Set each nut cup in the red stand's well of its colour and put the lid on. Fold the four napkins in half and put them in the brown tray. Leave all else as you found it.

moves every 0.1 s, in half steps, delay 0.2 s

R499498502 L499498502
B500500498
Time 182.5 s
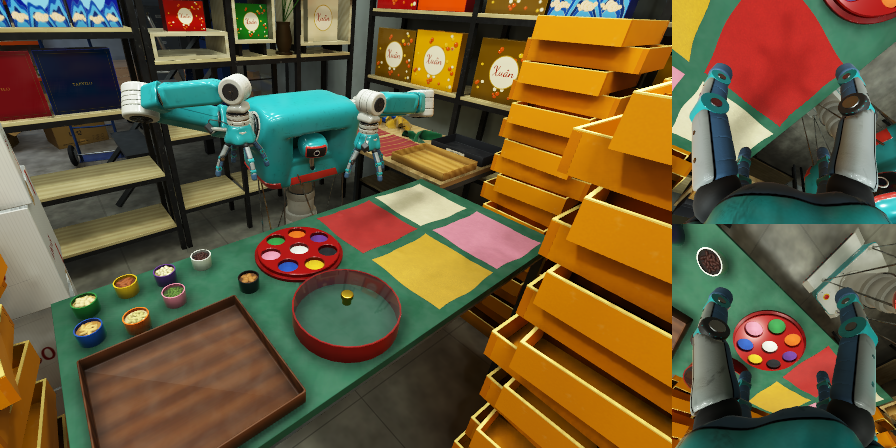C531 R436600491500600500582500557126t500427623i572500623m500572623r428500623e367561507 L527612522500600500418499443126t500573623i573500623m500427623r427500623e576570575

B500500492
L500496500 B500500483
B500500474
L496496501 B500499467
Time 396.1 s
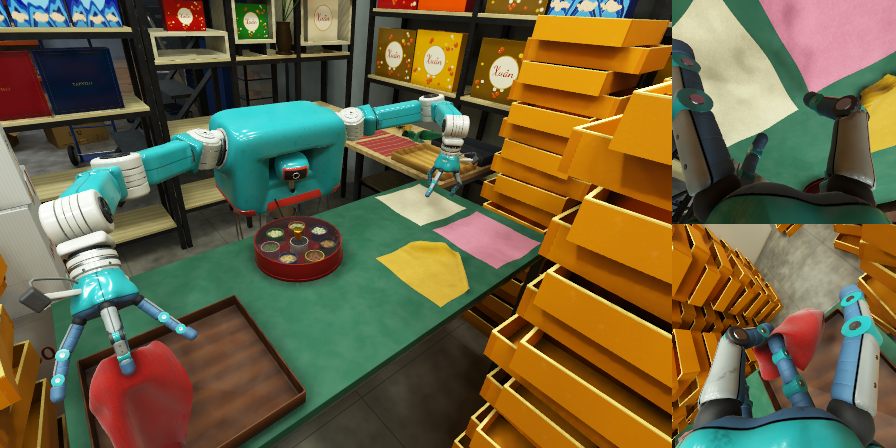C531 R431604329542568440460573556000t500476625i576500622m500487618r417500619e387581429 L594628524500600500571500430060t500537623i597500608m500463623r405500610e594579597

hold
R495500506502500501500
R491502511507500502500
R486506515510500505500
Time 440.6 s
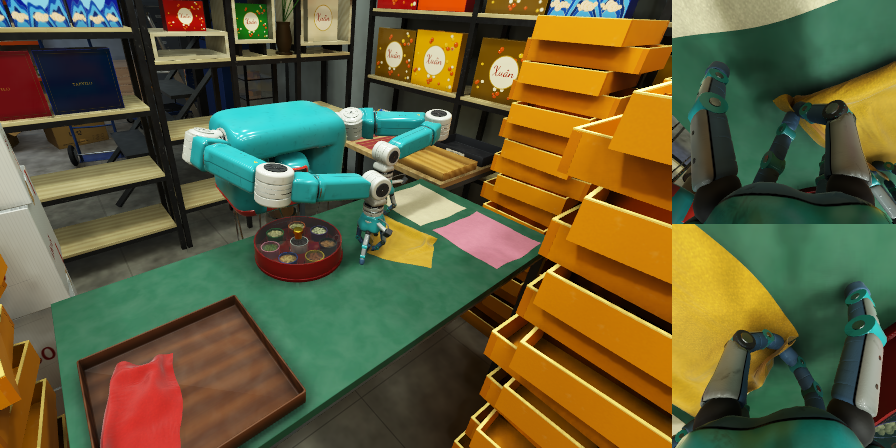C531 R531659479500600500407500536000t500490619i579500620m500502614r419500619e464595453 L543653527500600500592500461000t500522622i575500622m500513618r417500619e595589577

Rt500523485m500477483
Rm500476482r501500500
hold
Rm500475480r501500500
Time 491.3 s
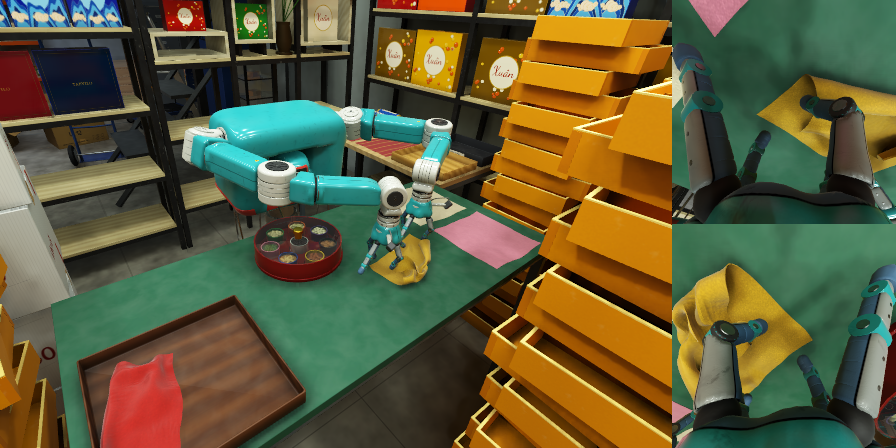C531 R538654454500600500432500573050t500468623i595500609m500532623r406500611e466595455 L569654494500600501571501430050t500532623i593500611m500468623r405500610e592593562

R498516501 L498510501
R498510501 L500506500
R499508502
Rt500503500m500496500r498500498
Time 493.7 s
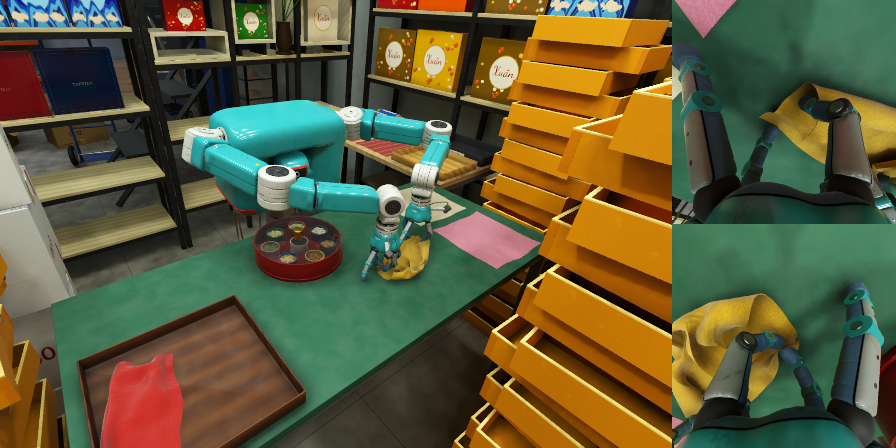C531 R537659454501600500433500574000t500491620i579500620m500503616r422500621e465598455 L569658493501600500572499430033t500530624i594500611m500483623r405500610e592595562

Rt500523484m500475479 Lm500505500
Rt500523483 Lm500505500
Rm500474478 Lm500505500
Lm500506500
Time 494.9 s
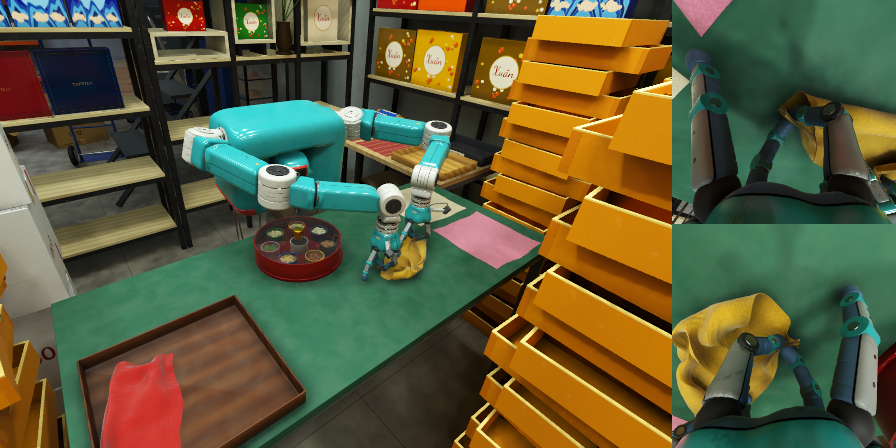C531 R538659454501600500433501574000t500492621i575500622m500504618r425500622e466597456 L569658494500600500571500430000t500517620i587500616m500506615r410500614e592595562

Lt500480488i497500502m500521479r504500503
Lt500479487i496500502m500522479
Li498500501r502500501
Lt500479487i498500501r501500500
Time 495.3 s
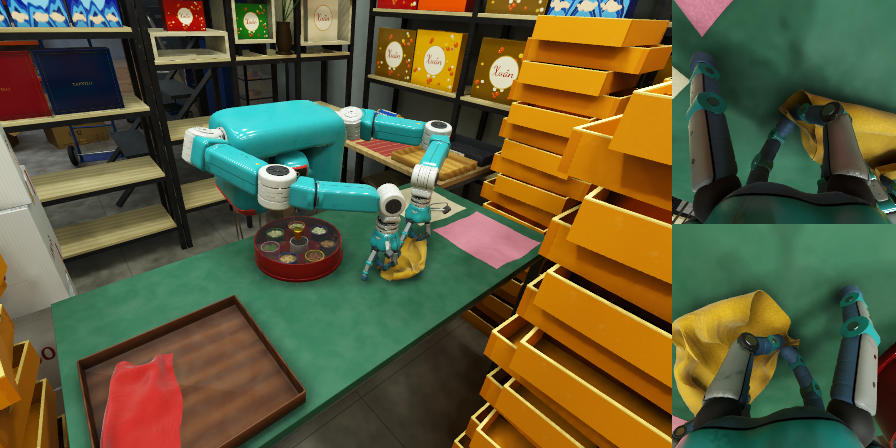C531 R538659454501600500433501574000t500492621i575500622m500504618r425500622e466597456 L569658494500600500571500430000t500517621i585500618m500506616r415500618e592595562

Li496500502m500523478
Lt500478486r502500501
Lm500523477r505500503
Li497500501
hold
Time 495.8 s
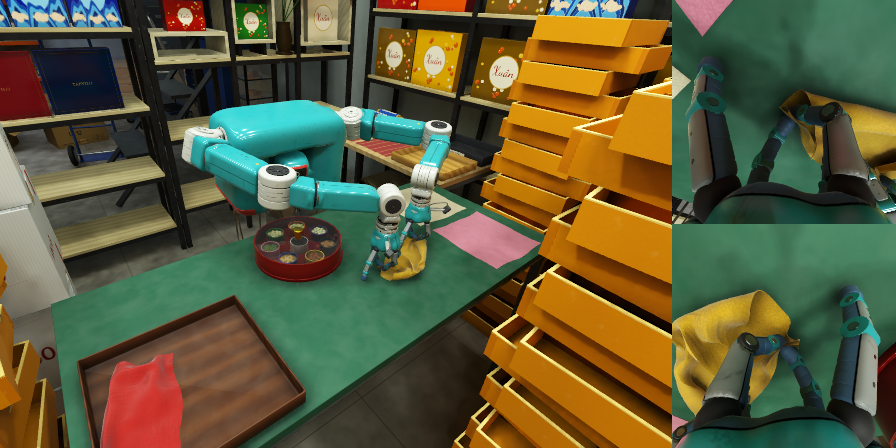C531 R538659454501600500433501574000t500492621i575500622m500504618r425500622e466597456 L569658494500600500571500430000t500518621i580500620m500507617r417500618e592595562

Li497500501
hold
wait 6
R499502502 L502492499
R499492502500500500500 L504482499500502500500
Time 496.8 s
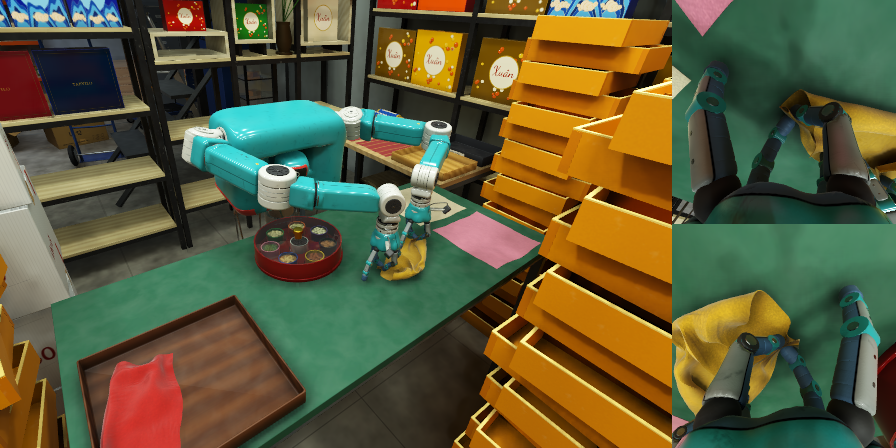C531 R538659454501600500433501574000t500492621i575500622m500504618r425500622e466597456 L569658494500600500571500430000t500518621i576500622m500507617r421500621e592595562

R501478502498500499500 L504470499e503480503
R501464502 L504462501e501474502
R502456501497500497500m500474477 L506456500500502500500
R504452501494500495500 L510452497
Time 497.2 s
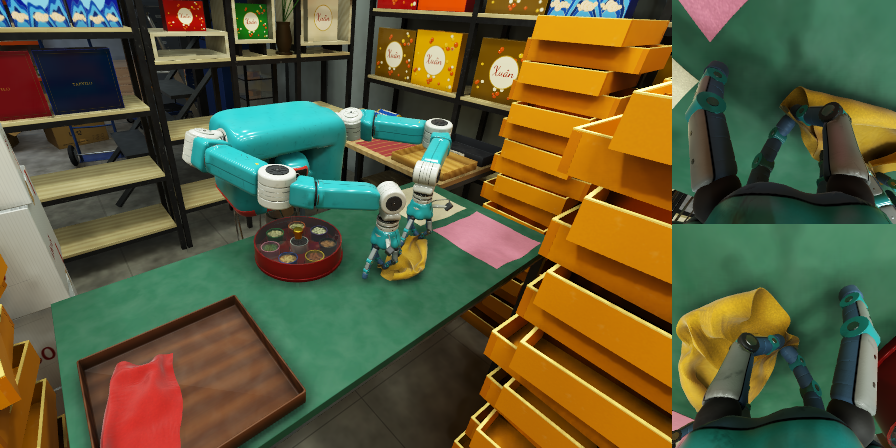C531 R538656454501600499433501574000t500492621i575500622m500503618r425500622e465597455 L569654493500600500571500429000t500518621i576500622m500507617r421500621e593593562

R504460499495500497500 L509458495500502500500
R507456496494502495500 L512456490498502499500
R507456496494502493500 L514458490497504497500
R507456494491500492500 L514458485497504497500
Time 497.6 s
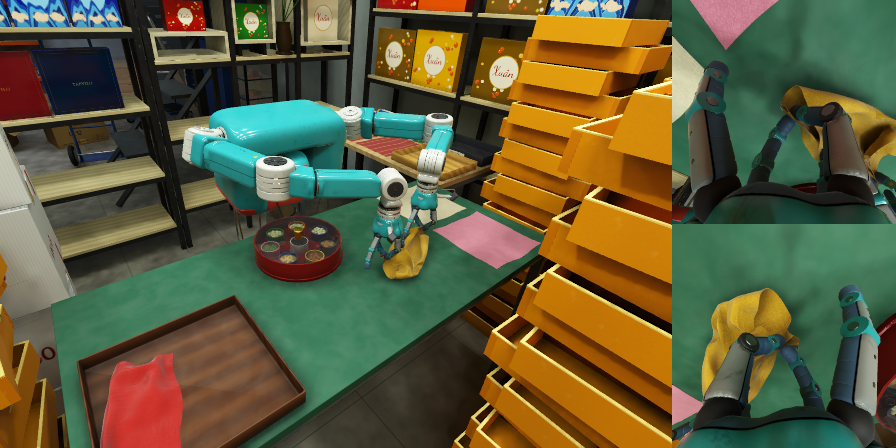C531 R539647454503600496433505574000t500492621i575500622m500503618r425500622e465591454 L572645492500600500570500428000t500518621i576500622m500507617r421500621e592588562

R507458494491500490500 L516460485497504497500
R508458493491500490500 L516460485495502497500
R508458493491500490500 L516460485495502497500
R508458491491502490500 L516460485497504497500
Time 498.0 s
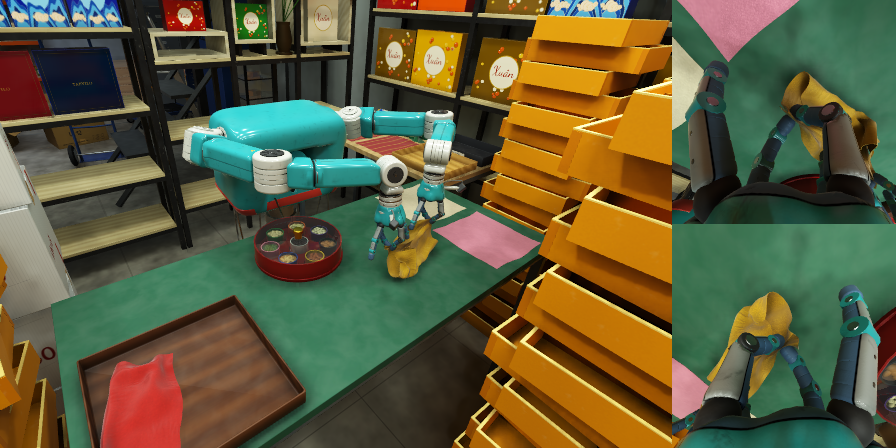C531 R541638452510599490434514574000t500492622i575500622m500503618r425500622e464586453 L575636489502600497568496426000t500518621i576500622m500507617r421500621e592585561

R508458491493502490500e492486494 L516460483497504497500
R510458491491500490500 L516460483495504497500
R510460491491500490500 L516460485495504497500
R510456493491500490500 L516458485494502495500
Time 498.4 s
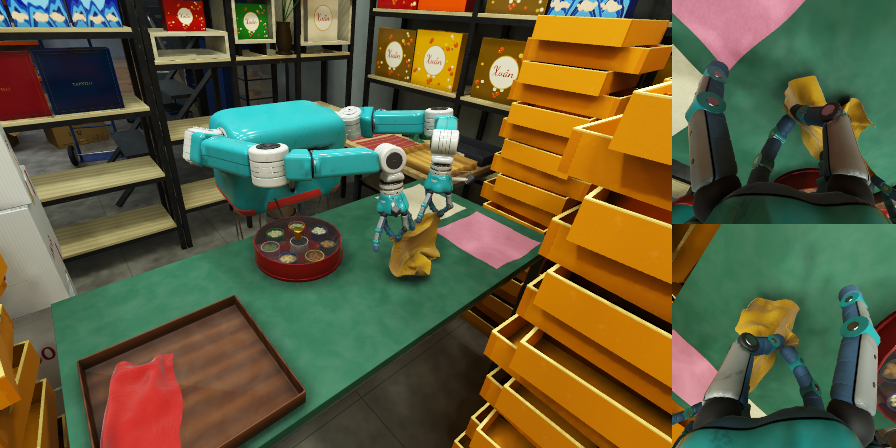C531 R543630450517597483436524573000t500491622i575500622m500503618r425500622e463581452 L579628485504600494566493425000t500518621i576500622m500507617r421500621e591582560

R510458491493500490500 L516460485494502493500
R511458488493500490500 L516460483494502493500
R511460488495502489500 L516460483494502495500
R509460489495502489500 L516460483494502495500
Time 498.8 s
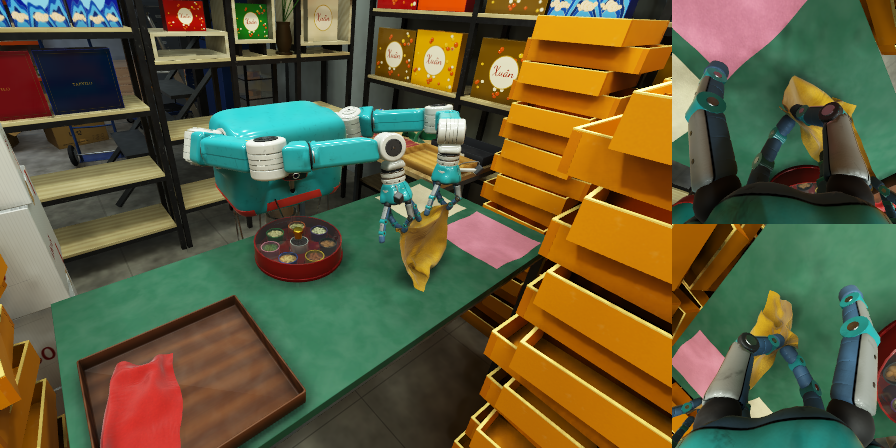C531 R546621447524594477438533571000t500491622i575500622m500503618r425500622e462577452 L583620481507599490564488424000t500518621i576500622m500507617r421500621e590578558

R511460486493500492500 L516462483492502494500
R511460488493500492500 L516462483492502494500
R511460488493500490500 L516460483492502494500
R511460486493500490500 L514460483494502493500
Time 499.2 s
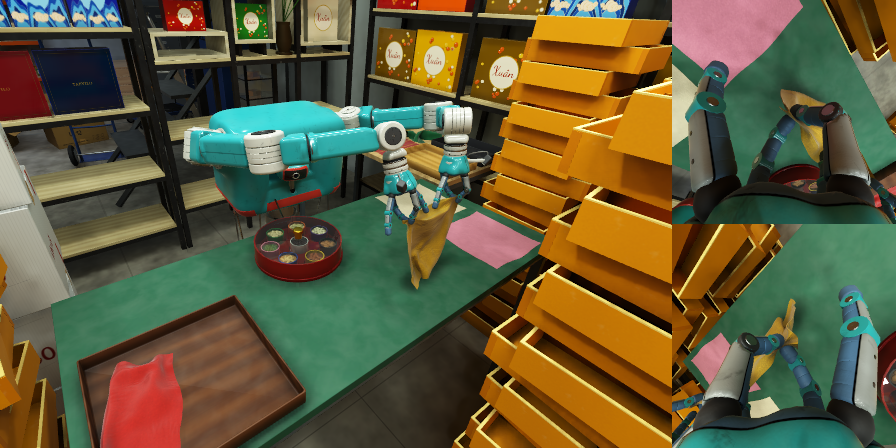C531 R549613444530591473441540570000t500491622i575500622m500503618r425500622e461573453 L586612477511598485562482424000t500518621i576500622m500507617r421500621e589575556

R509460489495500489500 L514462483494502493500
R510464491495500491500m500475478 L514464483494502495500
R508466491495500491500 L512468486494502495500
R508470491496500493500 L509472489494502495500
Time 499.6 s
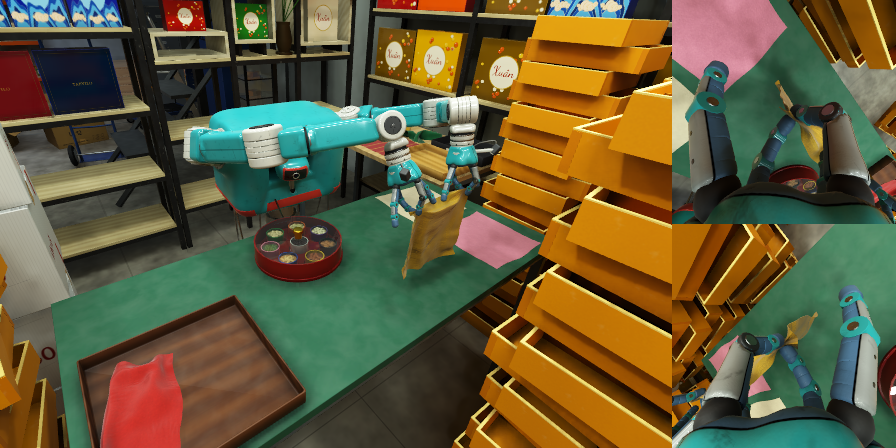C531 R551605441537588469445547568000t500491622i575500622m500503618r425500622e461570453 L590604473515597480560476424000t500518621i576500622m500507616r421500621e587572554

R505476494496500495500 L508478491495502497500
R503482497497500497500 L507482494
R503486497497500497500 L503486497498500499500
R501490498 L499488498
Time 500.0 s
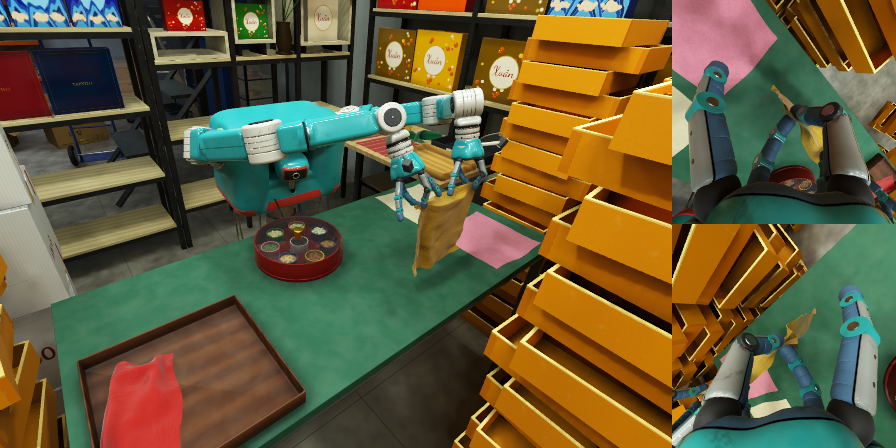C531 R553600439541585466447552567000t500491622i575500622m500503618r425500622e460568454 L592599470516596477558472424000t500518621i576500622m500507616r421500621e586570552

L500492500
hold
hold
hold
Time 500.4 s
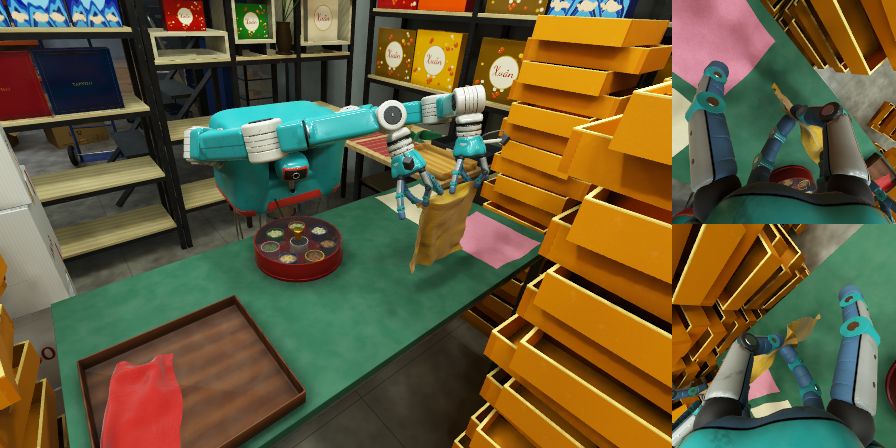C531 R553598438541584466447553566000t500491622i575500622m500503618r425500622e460567454 L593598470517596476558471424000t500518621i576500622m500507616r421500621e585569552

hold
hold
hold
hold
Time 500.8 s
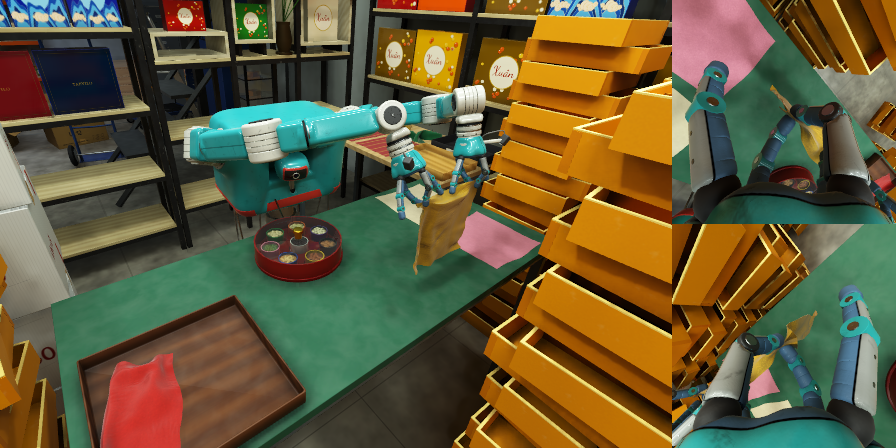C531 R553599438541584466447553566000t500491622i575500622m500503618r425500622e460567454 L593598470517596476558471424000t500518621i576500622m500507616r421500621e585569552

hold
hold
hold
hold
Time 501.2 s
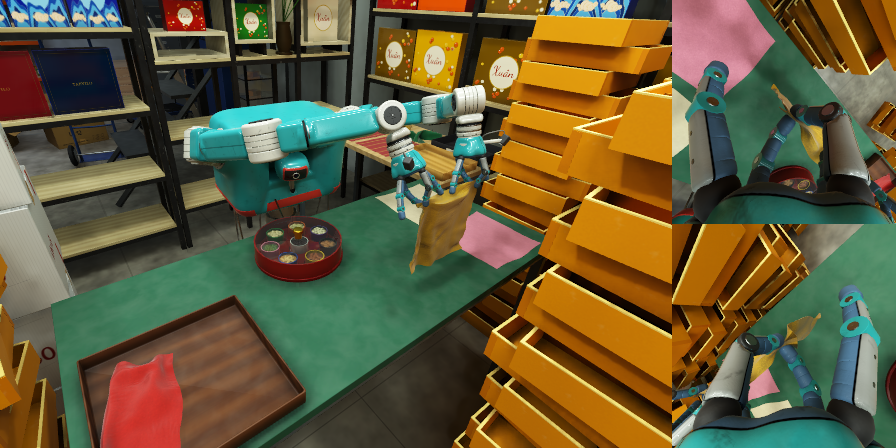C531 R553599438541584466447553566000t500491622i575500622m500503618r425500622e460567454 L593598470517596476558471424000t500518621i576500622m500507616r421500621e585569552

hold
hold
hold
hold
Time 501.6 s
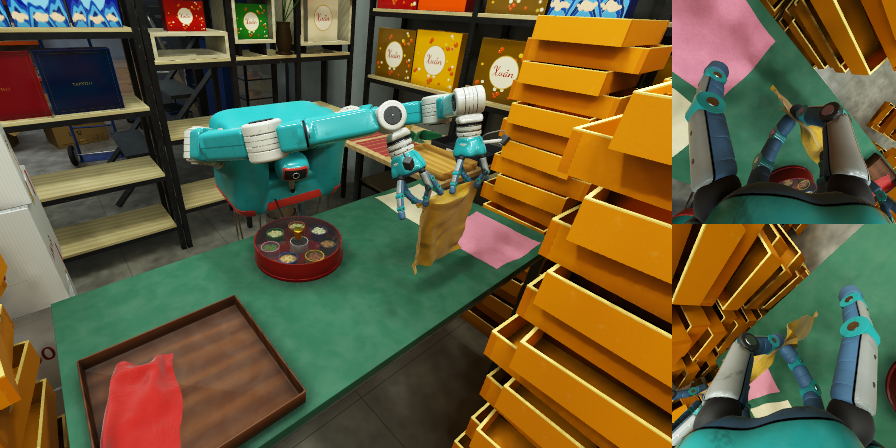C531 R553599438541584466447553566000t500491622i575500622m500503618r425500622e460567454 L593598470517596476558471424000t500518621i576500622m500507616r421500621e585569552

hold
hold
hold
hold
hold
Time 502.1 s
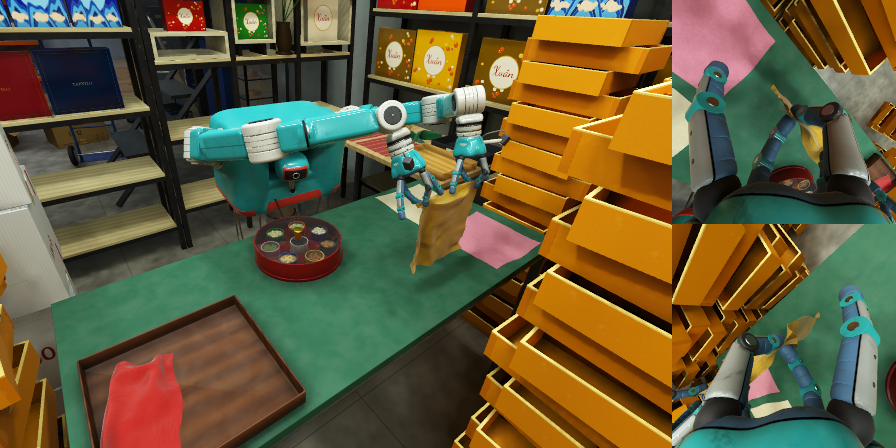C531 R553599438541584466447553566000t500491622i575500622m500503618r425500622e460567454 L593598470517596476558471424000t500518621i576500622m500507616r421500621e585569552

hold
R499502504 L499504502
R498510507502500499500 L497512505
R494522508502500501500 L497520509
R493528511503500503500 L494526514
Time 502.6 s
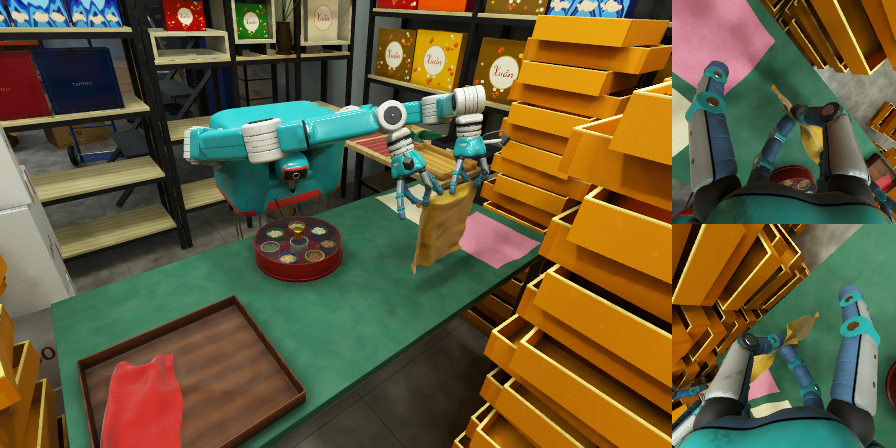C531 R553599439541584466447553566000t500491622i575500622m500503618r425500622e460567454 L593598470517596476558471424000t500518621i576500622m500507616r421500621e585570552

R491530517504500505500 L491530519
R490530522504498507500 L490530522
R487526525504498507500 L487526525502502501500
R483524528505498509500 L483522528
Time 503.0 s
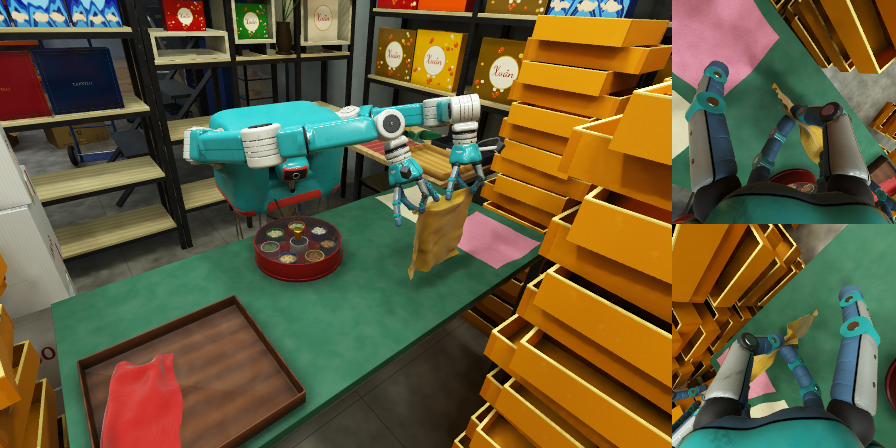C531 R552605441540586468446550568000t500491622i575500622m500503618r425500622e460570453 L592604472517596476558471424000t500518621i576500622m500507616r421500621e588572555

R483522528505498511500 L484522530502500501500e510504526
R484522530505498511500 L485522532503498503500e509504524
R484522530505498511500 L484522530e507502525
R484522530505498509500 L484522530502500501500e508504527
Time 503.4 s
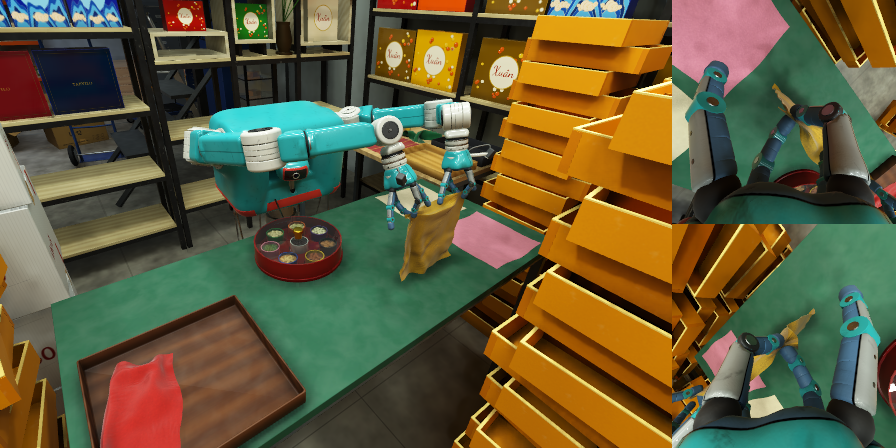C531 R549611446534589471442544568000t500491622i575500622m500503618r425500622e460572452 L589610478516596477558472424000t500518621i576500622m500507616r421500621e590574561

R484522530505496509500 L484522530502500501500e508512520
R485520527505496509500 L483520528503500503500e508512519
R483524528505496511500 L483522528503500503500e506506519
R485524525505494509500 L483524528503500503500e505508517
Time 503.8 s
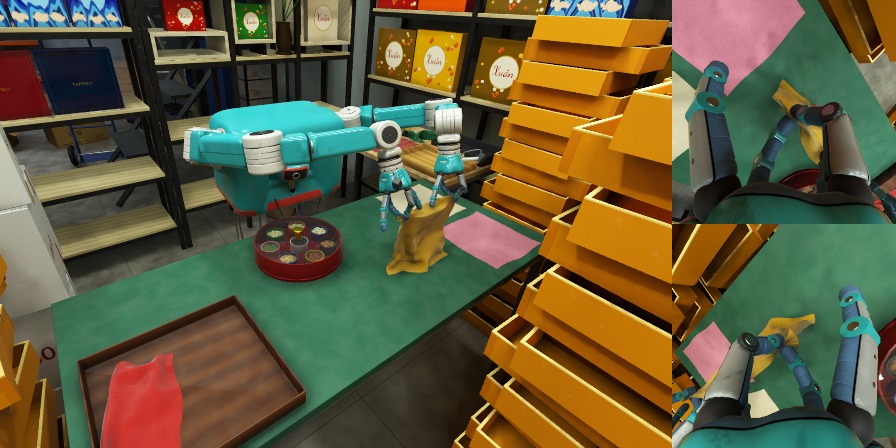C531 R546616453529593475438538569000t500491622i575500622m500503618r425500622e460573452 L586616484515597479559474423000t500518621i576500622m500507616r421500621e592575566

R483526526502492508500 L483526526505498503500e505508515
R483526526502492508500 L483524526505498503500e504508513
R484526524505494509500 L483524526505498503500
R485524525505494509500 L485524525503500503500
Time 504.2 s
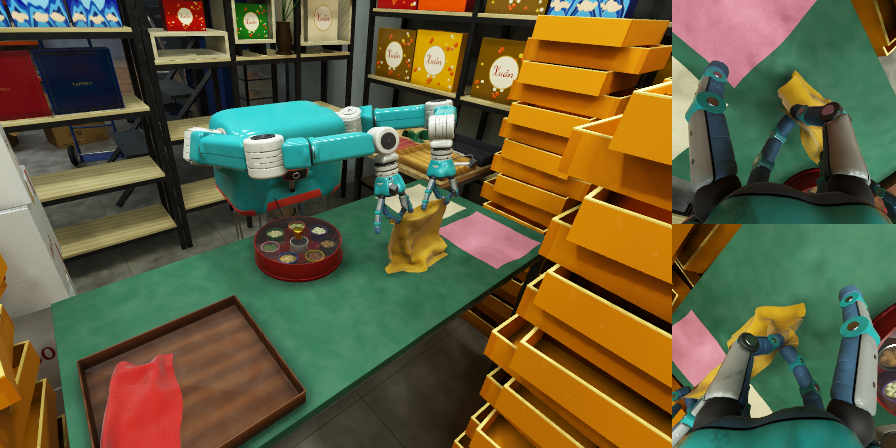C531 R543622458523595479432531567000t500491622i575500622m500503618r425500622e461576451 L582622490513598482560478423000t500518621i576500622m500507616r421500621e593577570

R485524525505492509500 L485526525504498505500
R485526525504492507500 L485524525506498505500
R485526525504492507500 L483524526
R483526526505492509500 L483526526503498503500
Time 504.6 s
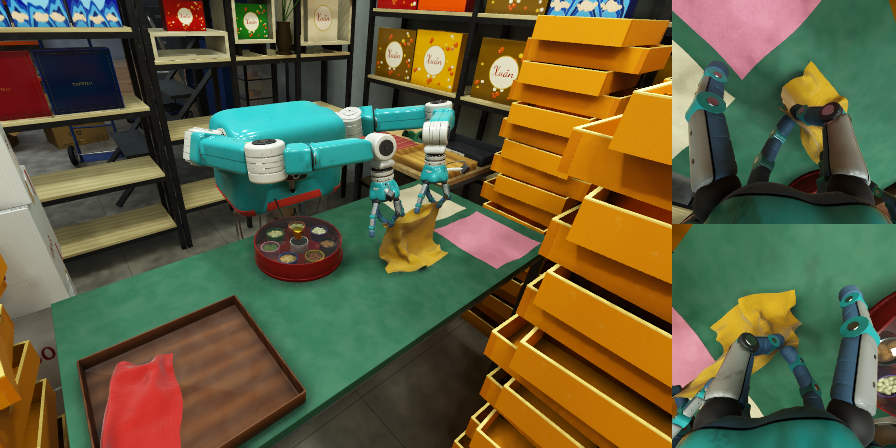C531 R539628464518597484427524564000t500491622i575500622m500503618r425500622e461579451 L579628495510598485561482423000t500518621i576500622m500507616r421500621e594579573

R483526526505494509500 L485526527503498503500
R484526524504494507500 L485526525505498503500
R484526524504492507500 L483524526505498503500
R485524525505492509500 L483524526505500503500
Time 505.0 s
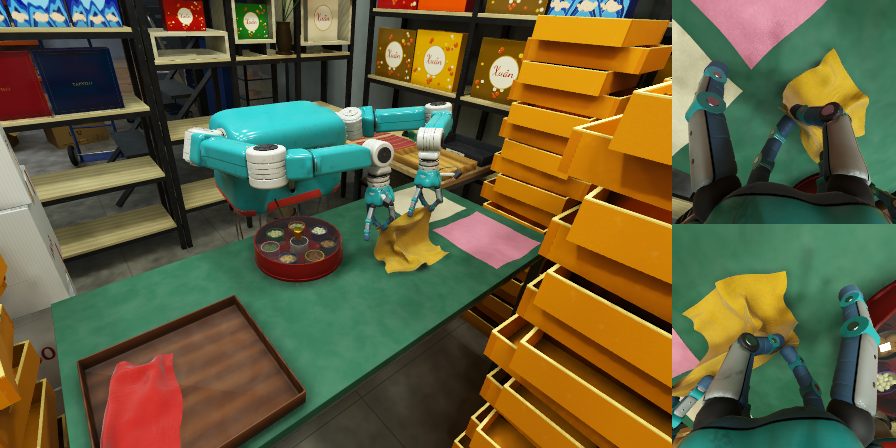C531 R536635469513598488423518561000t500491622i575500622m500503618r425500622e461582451 L576634500508599488563486423000t500518621i576500622m500507617r421500621e595581576

R485524525505494509500 L485524525503500503500
R485526525504492507500 L485524525504498505500
R483526526504492507500 L483524526506498505500
R483524526504492507500 L482526524505498503500
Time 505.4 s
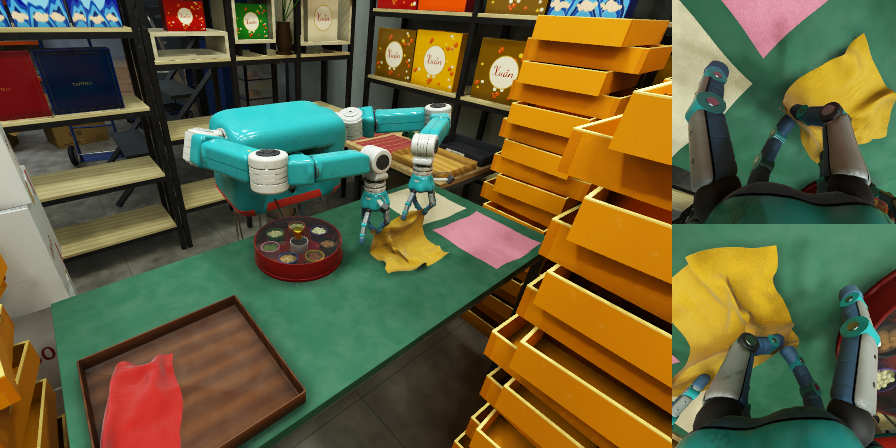C531 R533641474508599492419511557000t500491622i575500622m500503618r425500622e462585451 L572640506506599491564489424000t500518621i576500622m500507617r421500621e595583578

R482524524504490505500 L482524524505500503500
R482526524505488503500 L483524526506500505500
R482526524505488503500 L483524526506500505500
R482524524506490505500 L483524526505500503500
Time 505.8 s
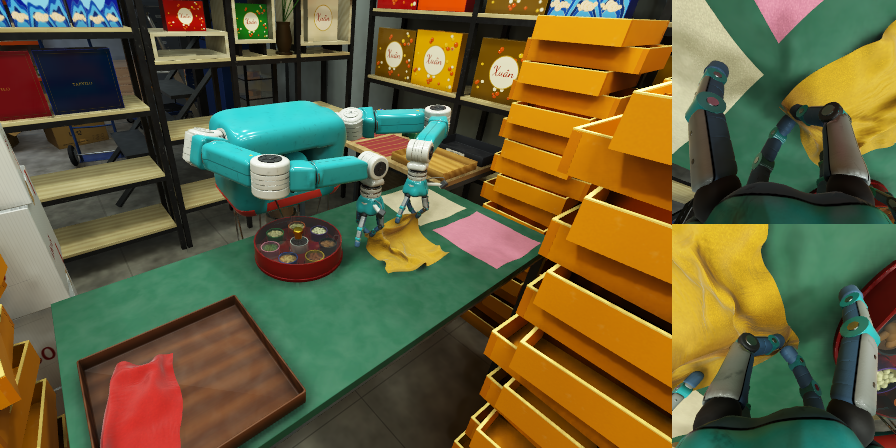C531 R529647480504600495414506551000t500491622i575500622m500503618r425500622e463589451 L569646511504600495565494424000t500518621i576500622m500507617r421500621e595585580

R485520521504492505500 L484520522503500503500
R487516519503492503500 L486516517503500503500
R489510514502494501500 L491510513
R493506506 L494504508
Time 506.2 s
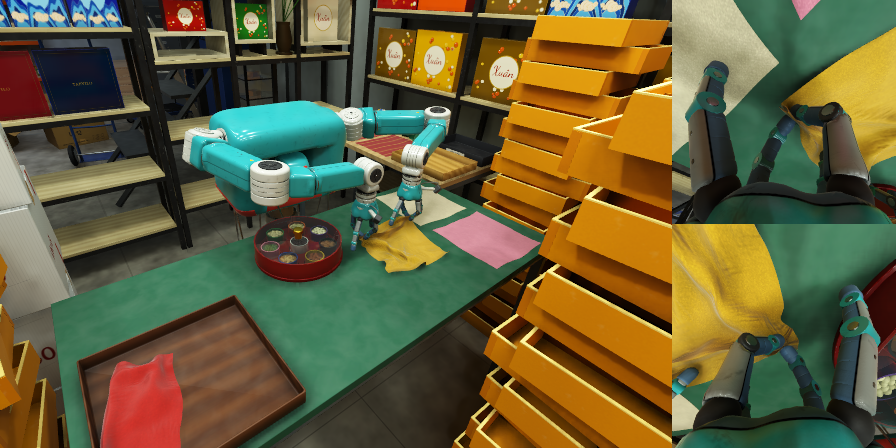C531 R526652484501600499411501545000t500491622i575500622m500503618r425500622e462593451 L565651516501600499565499424000t500518621i576500622m500507617r421500621e596588582

R497502503 L497500505
hold
hold
hold
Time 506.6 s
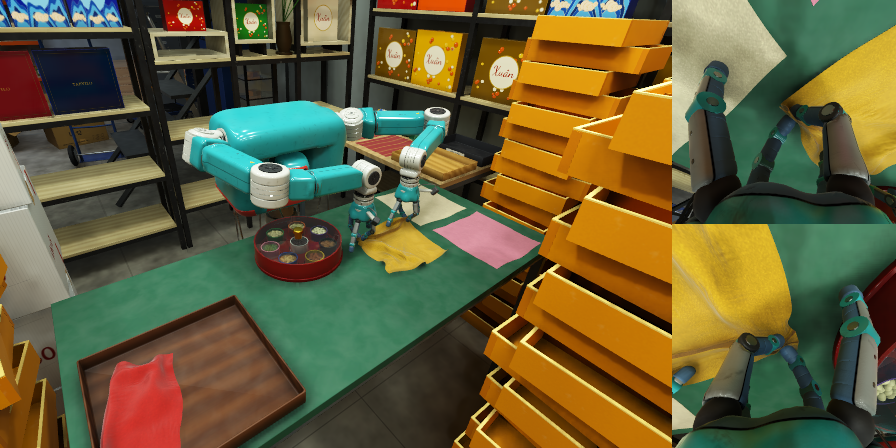C531 R525654486500600500410500543000t500491622i575500622m500503618r425500622e462594451 L564653518500600500565500424000t500518621i576500622m500507617r421500621e596588583

Rt500519485i502500499m500479482r498500499 Lt500480488i502500499m500518482r498500499
Rt500502495i510500495m500498496r490500495 Lt500494496i509500495m500497498r492500495
Rt500482501i517500490m500522504r484500490 Lt500510501i513500493m500469506r487500491
Rt500475502i515500490m500532505r485500490 Lt500517502i516500490m500459507
Rt500476503i512500491m500531506r489500492 Lt500518503i513500491m500462506r490500492
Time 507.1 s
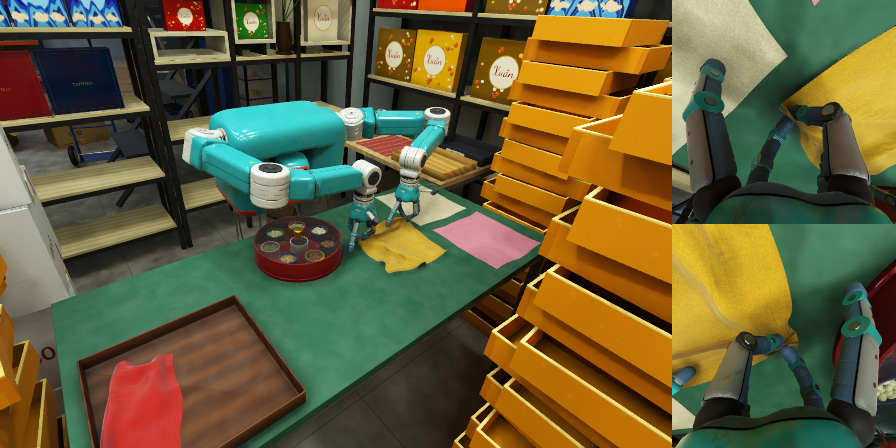C531 R525655486500600500410500543000t500490620i581500619m500503617r419500619e462594451 L564653518500600500565500424000t500517621i580500619m500504616r417500619e596588583

Rt500488501m500517502 Lt500509501m500479502r493500494
Ri505500495r496500497 Lm500492500
Ri502500498
Ri502500498 Li501500499
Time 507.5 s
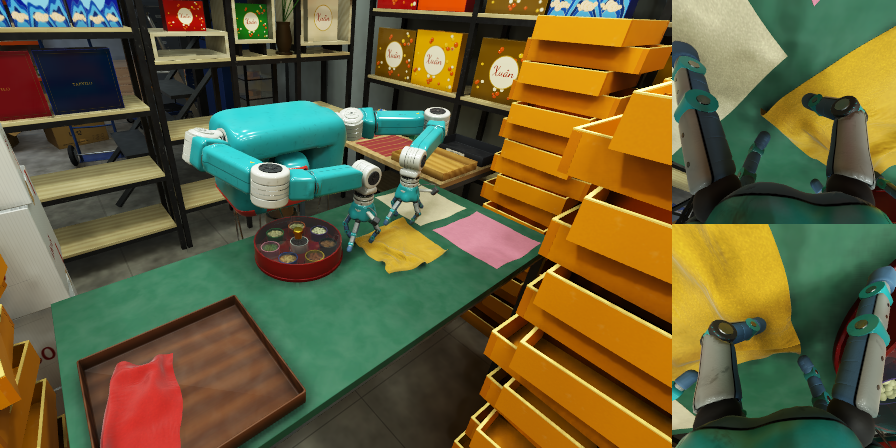C531 R525655486500600500410500543055t500465623i595500610m500534623r406500610e462594451 L564653518500600500565500424055t500535623i595500609m500466623r406500610e596588583

Ri503500497
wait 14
R501488502 L498492501
R502480499 L500484500
R503468497 L500476500
R505462496 L500470500
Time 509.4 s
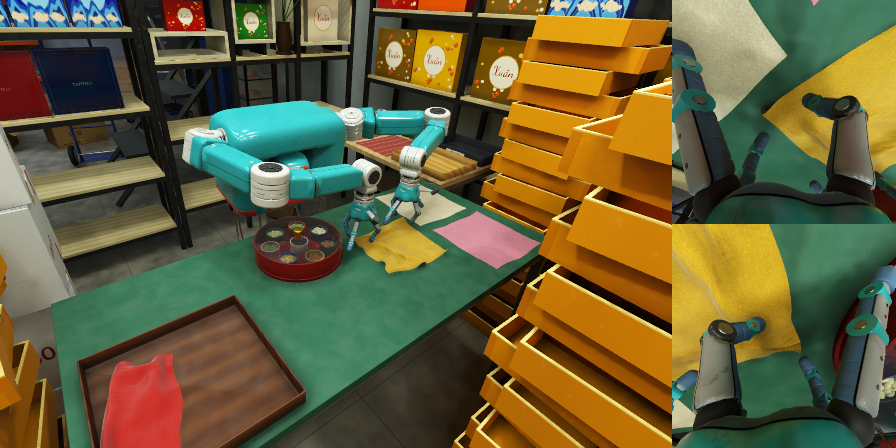C531 R525653486500600500410500543056t500465623i594500610m500535623r404500609e462594451 L564652518500600500565500424056t500535623i596500608m500465623r404500608e596588583

R510466491500506500500 L504470493
R514480483500512500500 L510474484
R515490481500516500500 L513484475502498499500
R513496481500518500500 L517492472502496499500
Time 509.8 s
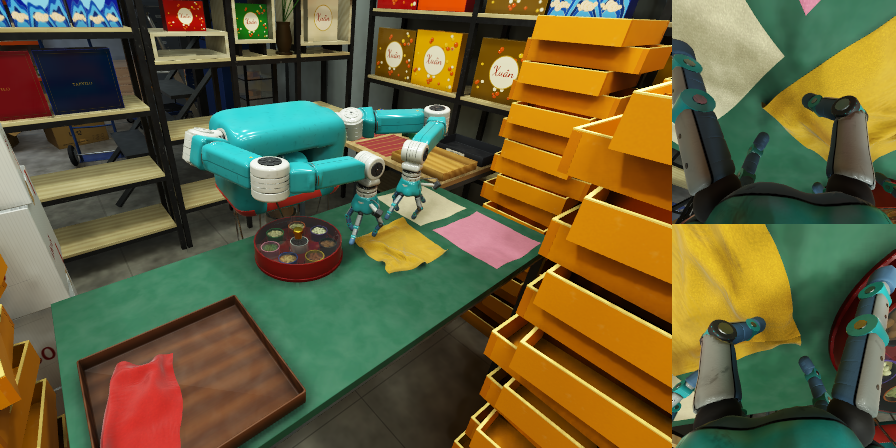C531 R527647484500600500411500545056t500465623i594500610m500535623r404500609e462590451 L565647517500600500565500424056t500535623i596500608m500465623r404500608e596586583

R513498481500520500500 L517496472e500496479
R515498481500520500500 L517496472498498501500
R515496481500518500500 L516496470498498501500
R515496479498518501500 L518498470500496500500
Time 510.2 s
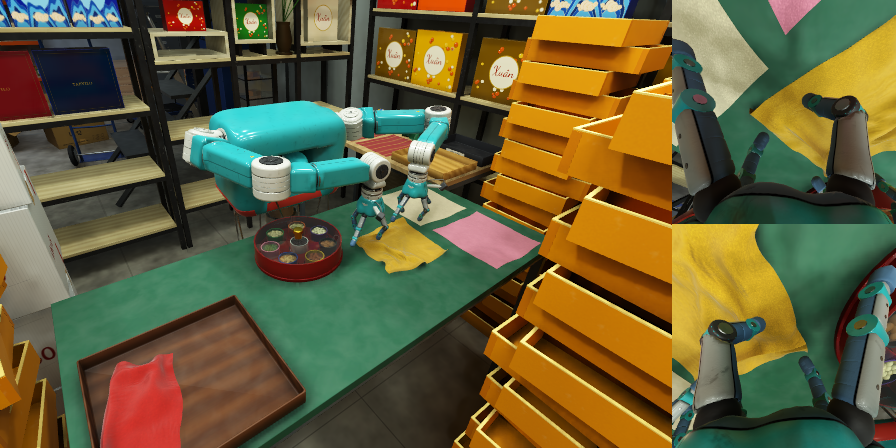C531 R530647480500600500418500557056t500465623i594500610m500535623r404500609e463590452 L568646510500600500566500425056t500535623i596500608m500465623r404500608e595586578

R515496479498518499500 L519498471
R513498481499518498500 L517496472
R512498486500516500500 L514496477499498498500
R509498489500512500500 L511498480
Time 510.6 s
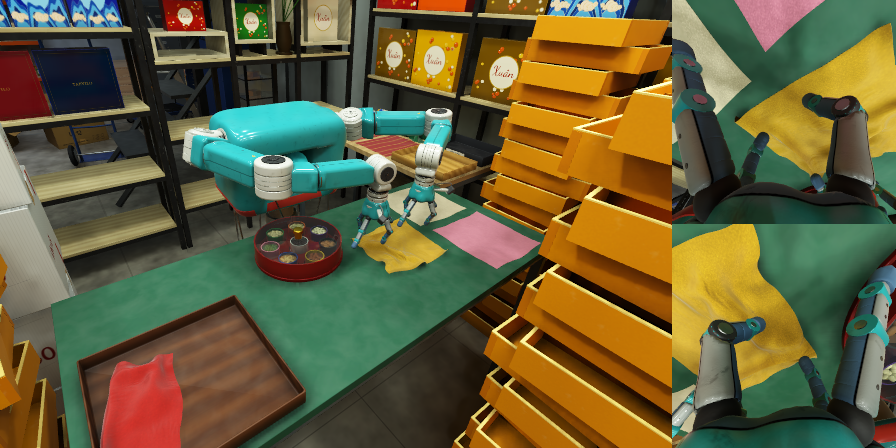C531 R533647475500600500426500568056t500465623i594500610m500535623r404500609e464590453 L572646504500600501568501426056t500535623i596500608m500465623r404500608e595586574

R506496492500508500500 L509498487500498500500
R504496493500506500500 L504496493
hold
hold
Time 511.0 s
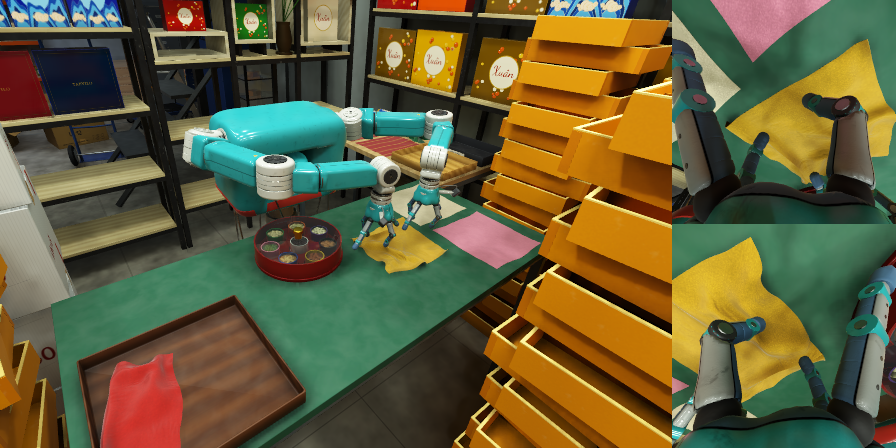C531 R535647473500600500432500574056t500465623i594500610m500535623r404500609e465590454 L575646500500600501569501427056t500535623i596500608m500465623r404500608e594587570

hold
R499502502 L498502501
R499506502 L498506501
R499512504 L498512499500502500500
R497516505499502498500 L495516497
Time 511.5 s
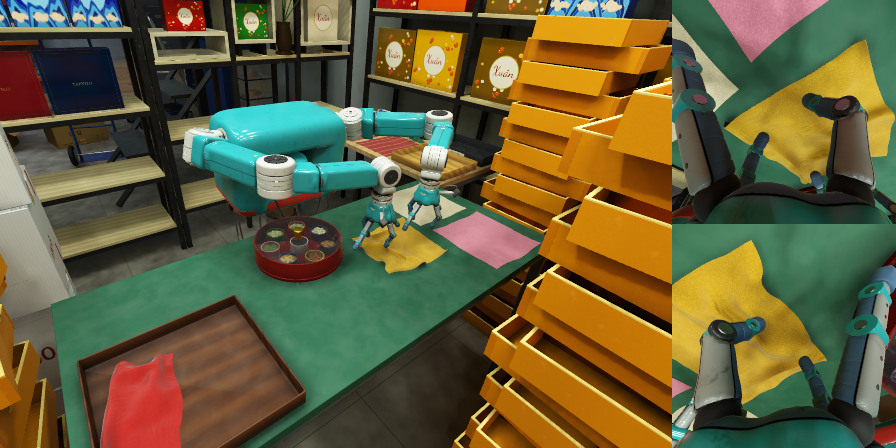C531 R535647472500600500433500574056t500465623i594500610m500535623r404500609e465590455 L575646499500600501569500427056t500535623i596500608m500465623r404500608e594587569

R497520505 L495518497498504501500
R497522505500502500500 L495518497
R499522504 L495518497500502500500
R499520504 L496520499500502500500
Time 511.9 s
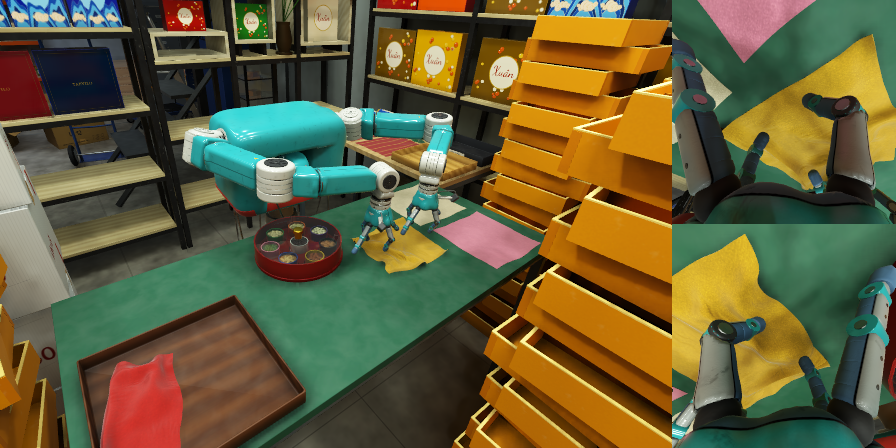C531 R535651473500600500434500575056t500465623i594500610m500535623r404500609e465592454 L574650499500600500567500426056t500535623i596500608m500465623r404500608e594589569

R499520502 L496520499
R499520502 L498520501
R498518501 L500516500
R498514501 L499512502
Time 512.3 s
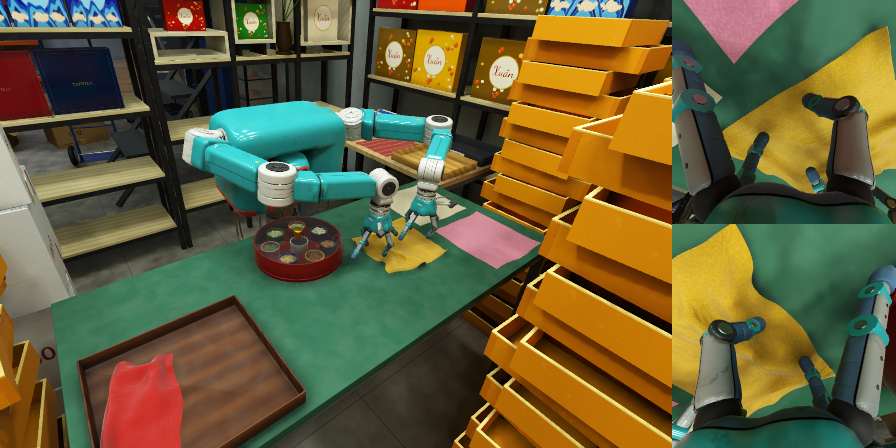C531 R535657474500600500434500575056t500465623i594500610m500535623r404500609e466595455 L573655498499600500566500425056t500535623i596500608m500465623r404500608e594592568

R500510500 L499508502
R500510500 L498506501
Rt500501500i502500498m500499501
Rt500506499i501500499m500492499r502500501 L500502500
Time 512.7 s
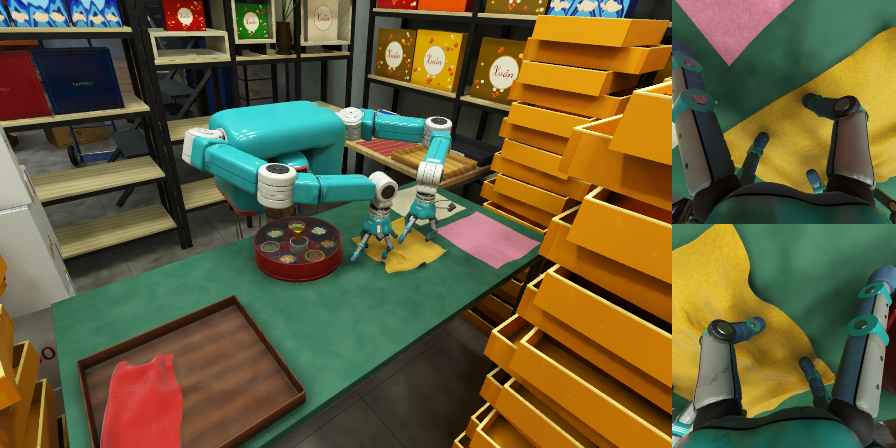C531 R535658474500600500434500575056t500465623i594500610m500535622r404500609e466596455 L573658498500600500566500425056t500535623i596500608m500465623r404500608e594593568

Rt500511497i498500501m500485497r504500504 Lm500501500
Rt500514496i496500503m500481495r505500504
R500510500i495500504r505500504
Rt500508498i496500503m500486497r505500504
Rt500494503i501500499m500510504r501500501 Lt500501501
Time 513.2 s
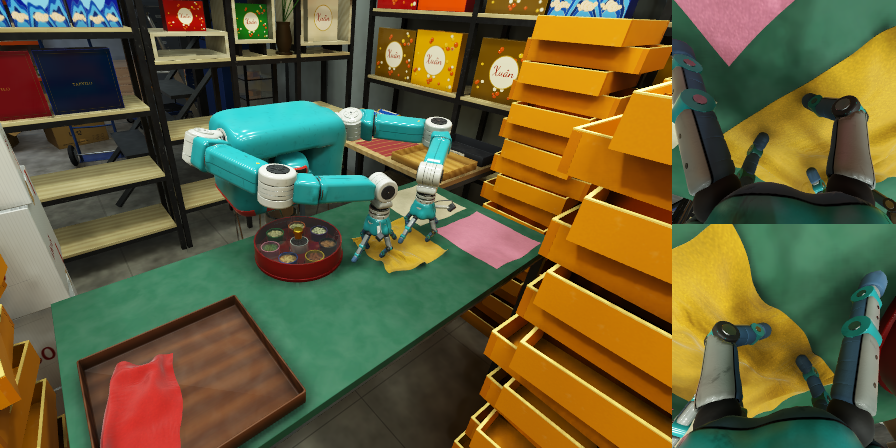C531 R535659474500600500434500575037t500474620i589500615m500525620r408500612e466597455 L573658498500600500566500425056t500534623i596500608m500465623r404500608e594593568

Rt500487504i508500494m500517505r493500495
Rt500485504i509500493 Lm500502501
Rt500485504m500515504
Rt500484503i506500495m500515503
